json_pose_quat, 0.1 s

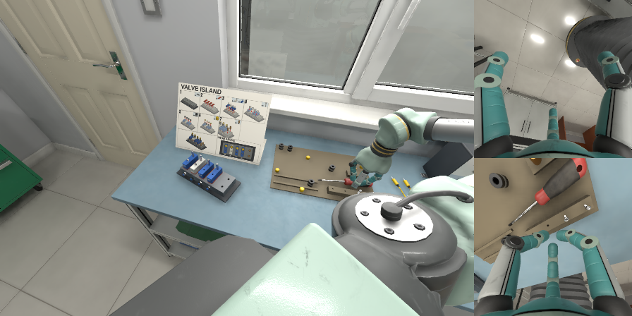R 138 -627 867, 0 0 -100, -93 36 0, 15, tips 0 -16 147, 14 7 147, -14 8 147. L 310 329 1098, 0 0 -100, 0 -100 0, 142, tips 0 82 147, 71 -41 147, -71 -41 147. Base. Head -38 46. Camera 86 -50 1391, 55 -43 -72, -61 -79 0
{"right": {"position": [0.138, -0.627, 0.867], "rotation": [0.000, -0.566, 0.825, 0.000], "gripper": 0.015, "thumb": [0.000, -0.016, 0.147], "index": [0.014, 0.007, 0.147], "middle": [-0.014, 0.008, 0.147]}, "left": {"position": [0.310, 0.329, 1.098], "rotation": [0.000, 1.000, 0.000, -0.001], "gripper": 0.142, "thumb": [0.000, 0.082, 0.147], "index": [0.071, -0.041, 0.147], "middle": [-0.071, -0.041, 0.147]}, "base": [0.000, 0.000, 0.000], "head": [-0.659, 0.798]}

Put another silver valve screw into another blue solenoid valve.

{"right": {"position": [0.114, -0.648, 0.849], "rotation": [-0.001, -0.566, 0.825, 0.000], "gripper": 0.016, "index": [0.013, 0.007, 0.147]}, "left": {"position": [0.309, 0.329, 1.098]}}
